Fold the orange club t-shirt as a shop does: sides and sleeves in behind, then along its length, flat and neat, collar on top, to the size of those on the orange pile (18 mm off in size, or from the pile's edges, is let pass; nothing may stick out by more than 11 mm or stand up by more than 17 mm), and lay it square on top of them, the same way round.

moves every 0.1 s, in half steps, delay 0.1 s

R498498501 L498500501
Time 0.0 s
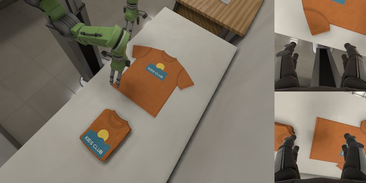C568 R489656339500600500538500592126t518426647i518574647m482574647r482426647e428620378 L502656420500600500462500407126t518574647i518426647m482426647r482574647e456614478

B503501494
B512505480
B523509462
B531512448
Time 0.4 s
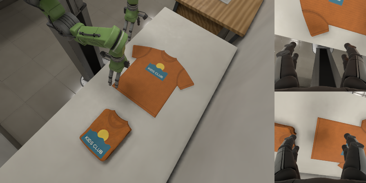C568 R486656335501600500543500590126t518426647i518574647m482574647r482426647e429619378 L504656416501600500457500410126t518574647i518426647m482426647r482574647e464614476

B535513440
B536513440
B531511448
B522508463
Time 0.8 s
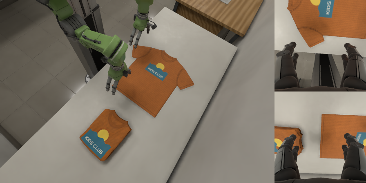C568 R487657325499600500558500581126t518426647i518574647m482574647r482426647e435619376 L519657401499600500443500418126t518574647i518426647m482426647r482574647e486614468

B510504482
hold
hold
hold
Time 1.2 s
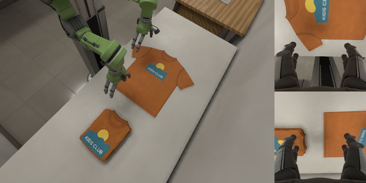C568 R485656323500600500561500580126t518426647i518574647m482574647r482426647e436619377 L518656398500600500440500420126t518574647i518426647m482426647r482574647e489614466

R504502499 L504500499
hold
hold
hold
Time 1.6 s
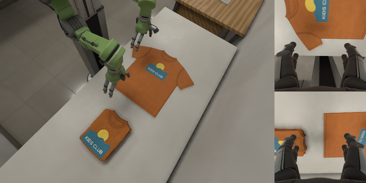C568 R486657323500600500561500580126t518426647i518574647m482574647r482426647e436620376 L519656398500600500440500420126t518574647i518426647m482426647r482574647e489614466

hold
hold
hold
R500502503500496500500t500504500i500496500m500496500r500504500 L505502504500496500500t500495500i500505500m500505500r500495500
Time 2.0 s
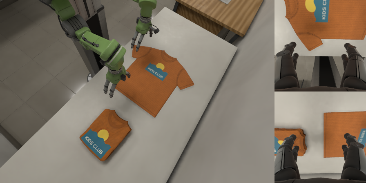C568 R485656323500600500561500580126t518426647i518574647m482574647r482426647e436620376 L519656398500600500440500420126t518574647i518426647m482426647r482574647e489614466

R504506505500492500500t500510500i500490500m500490500r500510500 L515506506500492500500t500490500i500510500m500510500r500490500
R506510508500486500500t500512500i500489500m500489500r500511500 L520510510500486500500t500488500i500512500m500512500r500488500
R507512510500482500500t500510500i500489500m500489500r500511500 L524512512500482500500t500490500i500511500m500511500r500489500
R507516512500476500500t500507500i500489500m500489500r500511500 L530516517500478500500t500493500i500511500m500511500r500489500
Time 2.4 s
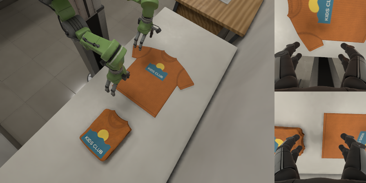C568 R486658324500600500553500585106t518439647i518561647m482561647r482439647e436621377 L523658400499600500448500415106t518561647i518439647m482439647r482561647e489616466

R505518514500474500500t500505500i500489500m500489500r500511500 L534520519499474498500t500495500i500511500m500511500r500489500
R506522515500470500500t500505500i500489500m500489500r500511500 L537524522499470498500t500495500i500511500m500511500r500489500
R508526517499466498500t500506500i500489500m500489500r500511500e490502510 L538524521500466500500t500494500i500511500m500511500r500489500
R508528517499466498500t500507500i500489500m500489500r500511500 L538526521502466499500t500493500i500511500m500511500r500489500
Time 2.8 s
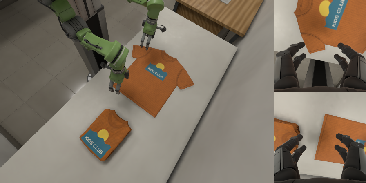C568 R488663327500600500533500594085t518446647i518548647m482548647r482452647e435622378 L531663404499600500468499405085t518553647i518453647m482453647r482547647e488619465

R506528515500466500500t500508500i500489500m500489500r500511500 L538526521502466499500t500492500i500512500m500512500r500488500
R507526512500466500500t500509500i500489500m500489500r500511500 L534528519500466500500t500491500i500511500m500511500r500489500
R507526512500466500500t500509500i500495500m500495500r500505500 L533528518499466498500t500491500i500505500m500505500r500495500
R507526512499466498500t500509500i500495500m500495500r500505500 L532526516500466497500t500491500i500504500m500504500r500496500
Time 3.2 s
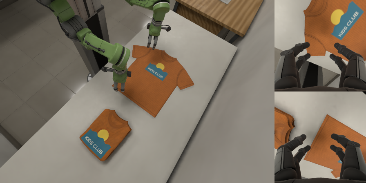C568 R490669330499600500508500600062t518457647i518536647m482536647r482464647e434623379 L539669408499600500492500400062t518543647i518465647m482465647r482535647e488622463

R505528514499466498500t500510500 L529526516502466499500i500501500m500501500r500499500
R504528512500466500500t500506499i500488498m500488498r500512498 L526528515500466500500t500494499i500513498m500513498r500487498
R504528509500464500500t500502500i500499500m500499500r500501500 L524528515499466498500t500498500i500501500m500501500r500499500
R504528509500464500500t500501500i500502500m500502500r500498500 L521528512499466498500t500496499i500504499m500504499r500496499
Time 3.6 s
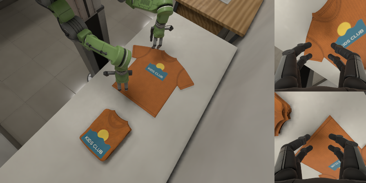C568 R491675332499600500482500598046t518466647i518528646m482528646r482472646e432625380 L545675411499600500518500402047t518535646i518472646m482472646r482528646e489626462

R503530510502466499500 L521530512500466500500t500498500i500495500m500495500r500505500
R502530509502466499500 L518530511500466500500
R502530506499466498500 L517530510500466497500
R502530506499466498500 L513530508500466497500
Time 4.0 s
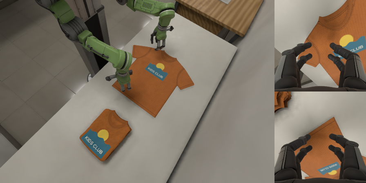C568 R492682333500600500458500591050t518467647i518533647m482533647r482467647e432626381 L549682413500600500542500409050t518533646i518468646m482468646r482532646e490629461

R502530506499466498500 L510530507500466500500
R501530504500466500500 L509530506500466500500
R501530504500466500500 L509530506500466500500
R500530503499468498500 L506530505500468500500
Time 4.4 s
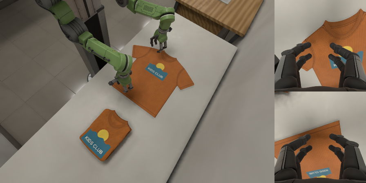C568 R493689334500600500436500577050t518467647i518533647m482533647r482467647e431628381 L552689414499600500564500423050t518533646i518467646m482467646r482533646e490631460

R500528503499472498500 L504526505499470498500
R500522503500476500500 L500522503499476498500
R500518503500480500500 L498518501500480500500
R498512501499486498500 L498514501500486500500
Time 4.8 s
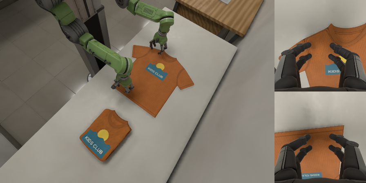C568 R493694334500600500423500564050t518467647i518533647m482533647r482467647e431629381 L552694414500600500577500436050t518533646i518467646m482467646r482533646e490633460

R497510500499490498500 L498510501500490500500
R497504500500494500500
L498502501
hold
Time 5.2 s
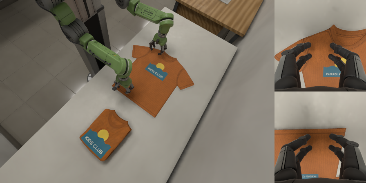C568 R493695334500600500420500560050t518467647i518533647m482533647r482467647e431629381 L552696414499600500580500440050t518533646i518467646m482467646r482533646e490633460

hold
R500500503
hold
L498498501
L498496501
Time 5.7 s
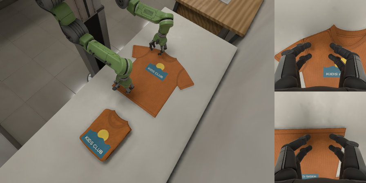C568 R493696334500600500420500560050t518467647i518533647m482533647r482467647e431629381 L552696414499600500580500440050t518533646i518467646m482467646r482533646e490633460

hold
hold
hold
R497504500 L500504503
R497508500 L500510503500498497500
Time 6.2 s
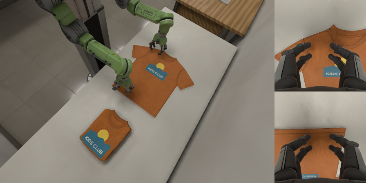C568 R493696334500600500420500560050t518467647i518533647m482533647r482467647e431629381 L552695414500600500580500440050t518533646i518467646m482467646r482533646e490633460

R498512501 L498514501
R500514500 L500514500
R499514498 L501516502
R497514500 L500516503
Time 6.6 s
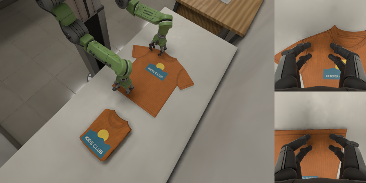C568 R493699334500600500420500560050t518467647i518533647m482533647r482467647e432630381 L553698414501600500580500440050t518533646i518467646m482467646r482533646e490634460

R498514501 L498514501
R498510501 L498510501
L498506501
R498502501
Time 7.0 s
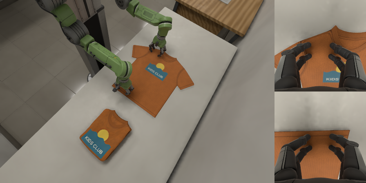C568 R493701334500600500420500560050t518467647i518533647m482533647r482467647e432630381 L553701415501600500580500440050t518533646i518467646m482467646r482533646e490634460

R498500501
hold
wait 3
R497498502
hold
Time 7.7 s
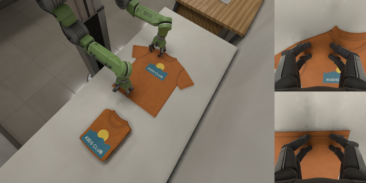C568 R493701334500600500420500560050t518467647i518533647m482533647r482467647e431630381 L553702415501600500580500440050t518533646i518467646m482467646r482533646e490634460

hold
hold
R498500501 L498500501
R498504501 L498502501
R500506500 L498504501
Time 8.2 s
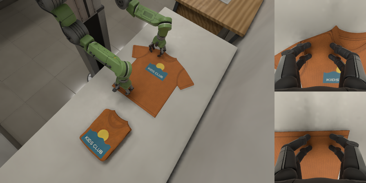C568 R492702334500600500420500560050t518467647i518533647m482533647r482467647e431630381 L553702415501600500580500440050t518533646i518467646m482467646r482533646e490635460

R500506500 L498506501
R498504501 L498506501
R498506501 L498506501i500500501m500500501r500500501
hold
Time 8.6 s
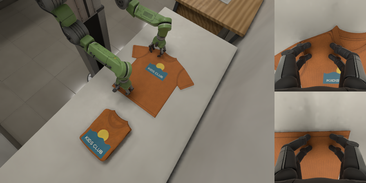C568 R493702334500600500420500560050t518467647i518533646m482533646r482467647e432630381 L553702415501600500580499440050t518533646i518467646m482467646r482533646e490635460

R498504501
hold
L498504501i500499500
Lr500501500
Rt500501499
Rm500501500 Lm500499501
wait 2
Rt500504500i500495500m500496500r500505500 Lt500495500i500505500m500505500r500495500
R498506501t500504501
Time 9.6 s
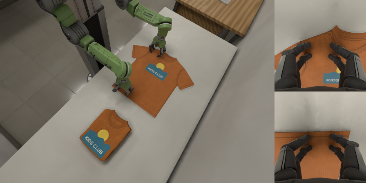C568 R493702334500600500420500560049t518468646i518533646m482533646r482467647e432631381 L553702415500600500580500440050t518533646i518467646m482467647r482533647e490635460

Rt500504501m500495500r500505500 Lt500495500m500505500r500495500
Rt500504500i500496500m500496500r500505500 Lt500495500i500505500m500505500r500495500
Rt500505500i500496500m500496500r500505500 Lt500495500i500505500m500505500r500495500
R498504501t500505500i500496500m500496500r500505500 Lt500495500i500505500m500505500r500495500
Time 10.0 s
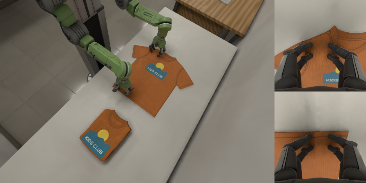C568 R493702334500600500420500560039t518473647i518528646m482528646r482472646e432631381 L553702415501600500580499440037t518526647i518473646m482472646r482527646e490635460

Rt500505500i500496500m500496500r500505500 Lt500495500i500505500m500505500r500495500
Rt500505500i500496500m500496500r500505500 Lt500495500i500504500m500504500r500495500
R500506500t500505500i500496500m500496500r500505500 L498506501t500495500i500504500m500504500r500495500
Rt500505500i500496500m500496500r500504500 Lt500495500i500504500m500504500r500496500
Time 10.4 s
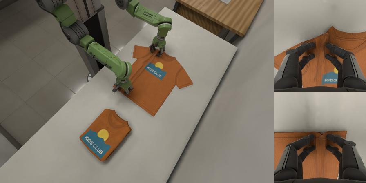C568 R493702334500600500420500560028t518479647i518524646m482524646r482478646e432631381 L553702415501600500580499440026t518520647i518478646m482477646r482521646e490635460

Rt500505500m500496500r500504500 L498504501t500495500i500504500m500504500r500496500
Rt500505500i500497500r500504500 Lt500495500i500504500m500504500r500496500
Rt500505501i500497501m500497501r500504501 Lt500495500i500504501m500504501r500496501
Rt500504501i500497501m500497501r500504501 Lt500495500i500504501r500496501
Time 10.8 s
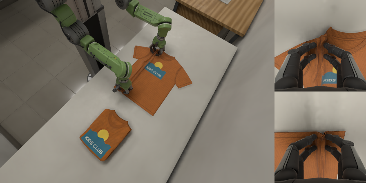C568 R493702334500600500420500560018t518485646i518520646m482520646r482483646e432631381 L553702414501600500580499440015t518514647i518483646m482482646r482517646e490635460

Rt500505500i500496500m500496500r500504500 L498506501t500495500i500504500m500504500r500496500
R496506501t500506500i500495500m500495500r500505500 Lt500495500i500505500m500505500r500495500
Rt500506500i500495500m500495500r500505500 L498506501t500495500i500505500m500505500r500495500
Rt500506500i500496500m500496500r500505500 L498504501t500495500i500505500m500504500r500495500
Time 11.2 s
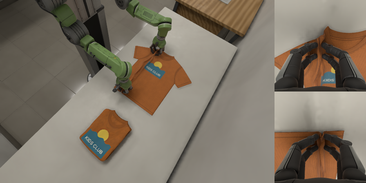C568 R493702334500600500420501560008t518492647i518516646m482516646r482488647e432631381 L553702414501600500580499440006t518509647i518487647m482486646r482512647e490635460

Rt500506500i500495500m500495500r500505500 Lt500494500i500506500m500505500r500495500
Rt500506499i500495500m500495500r500505500 Lt500498499i500507499m500505500r500494500
R497506502t500501499i500494500m500495500r500505500 Li500502499m500506500r500494500
Ri500499499m500494499r500506499 Lm500507499r500493499
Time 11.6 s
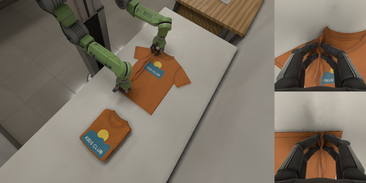C568 R493702334500600500420501560003t518496648i518514647m482513647r482492647e432631381 L553702414501600500580499440004t518508648i518488648m482488648r482509648e490635460

Rm500493499r500507499 Lt500493497i500510496m500509496r500491496
R498506501m500493499r500502499 L498506501t500483492i500525488m500523488r500477487
Rt500510495i500484494m500484493r500515492 Lt500475485i500536478m500535478r500465477
R498506501t500520489i500470485m500471483r500529482 Lt500472483i500539474m500539474r500462473
Rt500527483i500461476m500462474r500539473
Rr500538473
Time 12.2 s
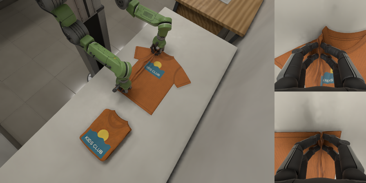C568 R493702334500600500420500560001t518496646i518513646m482511647r482493647e432631381 L553702414501600500580499440002t518506647i518489647m482490647r482507647e490635460

Rt500526483 Lt500473483
hold
R498506501
L500506503
hold
Lm500538475
hold
hold
hold
L498504501
hold
hold
hold
R498504501 L498506501
hold
R498506501
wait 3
L497504502
hold
hold
L500506503
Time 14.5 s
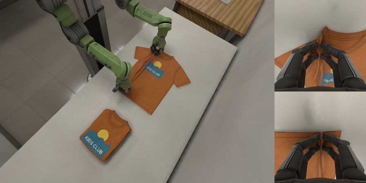C568 R493702334500600500420500560001t518496646i518513646m482511647r482493647e432631381 L553702414501600500580499440002t518506647i518489647m482490647r482507647e490635460

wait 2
R500504500 L498504501
R500502500 L500502500
R500498500 L500498500
R502494499 L502494499
R503490498 L503490498
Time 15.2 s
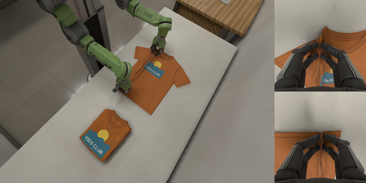C568 R493702334500600500420500560001t518496646i518513646m482511647r482493647e432630380 L553702414501600500580499440002t518506647i518489647m482490647r482507647e491635460

R503484498 L504486499
R505480496 L506480498
R506478495 L506478495
R510476493 L510476493
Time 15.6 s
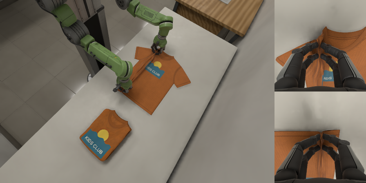C568 R494699333500600500420500560001t518496646i518513646m482511647r482493647e433630380 L554698414501600500580499440002t518506647i518489647m482490647r482507647e492634459

R510476493 L510476493501500502500
R513476490 L511474492
R514474489 L513474490
R513472488 L514472489
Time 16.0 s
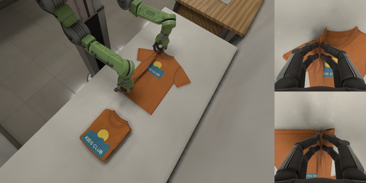C568 R497693331500600500420500560001t518496646i518513646m482511647r482493647e435629378 L557693412500600500580500440002t518506647i518489647m482490647r482507647e495633457

R514470489 L516470488
R516468488 L518468487
R518468487500498500500 L520468487
R521466484 L522466486
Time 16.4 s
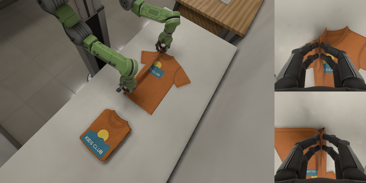C568 R500687329500600500420500560001t518496646i518513646m482511647r482493647e439627375 L561687409500600500580500440002t518506647i518489647m482490647r482507647e499631454

R522464483 L522464483
R524462482 L522464483
R522462483 L524462482
R526460481 L527460482
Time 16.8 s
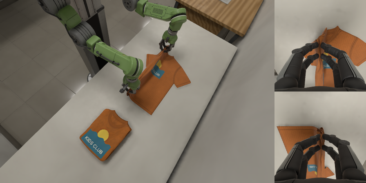C568 R505680325500600500420500560001t518496646i518513646m482511647r482493647e445624371 L566680405500600500580500440002t518506647i518489647m482490647r482507647e505629449

R526458478 L528458481
R528456477 L527458480
R529456478 L529458478
R532456476 L532454476
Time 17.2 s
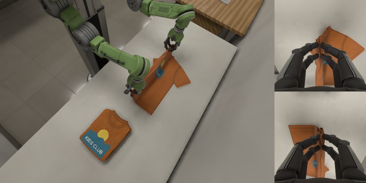C568 R511671320500600500420500559001t518496646i518513646m482511647r482493647e451620366 L572671401500600500580500440002t518506647i518489647m482490647r482507647e512624444

R532454476 L532454476
R530456477 L532456479
R527460480 L530460480
R524466482 L522466483
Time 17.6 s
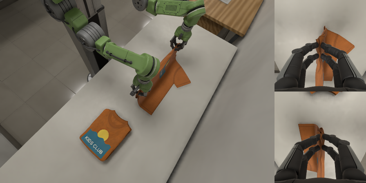C568 R518662315500600500420500560001t518496646i518513646m482511647r482493647e459615360 L579662395500600501580500440002t518506647i518489647m482490647r482507647e519618439

R519470486 L519472486
R513476488 L514478489
R508482491 L511482494
L503490498
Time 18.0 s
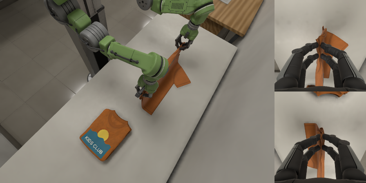C568 R522656312500600500420500560001t518496646i518513646m482511647r482493647e463611357 L583657392500600501580500440002t518506647i518489647m482490647r482507647e523615436

R500496500 L500496500
hold
hold
hold
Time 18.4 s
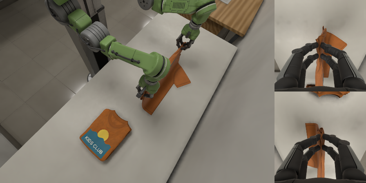C568 R523656311500600500420500560001t518496646i518513646m482511647r482493647e463611357 L584656392500600500580500440002t518506647i518489647m482490647r482507647e524615436

hold
hold
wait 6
R497500502 L497500502
R495504504 L495502504
